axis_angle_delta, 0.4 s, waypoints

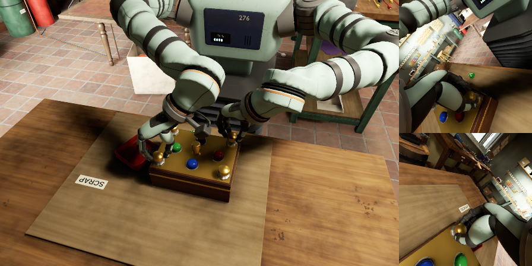R 605 -76 117, 1 0 -100, 32 -95 1, 19, tips 13 23 104, 20 55 106, 5 54 105. L 506 74 118, 0 0 -100, 43 90 0, 19, tips 12 -23 105, 21 -54 105, 5 -55 105. Base. Camera 947 119 558, -68 -20 -70, -26 97 -2

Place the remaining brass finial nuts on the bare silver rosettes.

right position: -0.1 0.1 0.0; rotation: 0.00 0.01 1.00 37.5; gripper: 2.7; thumb: 0.0 -0.5 0.0; index: -0.1 0.4 0.0; middle: 0.0 0.4 0.0
left position: 0.0 0.2 0.0; rotation: 0.01 0.00 1.00 37.6; gripper: 2.8; thumb: 0.1 0.4 0.0; index: 0.0 -0.6 0.0; middle: 0.0 -0.6 0.0
base: 0.0 0.0 0.0
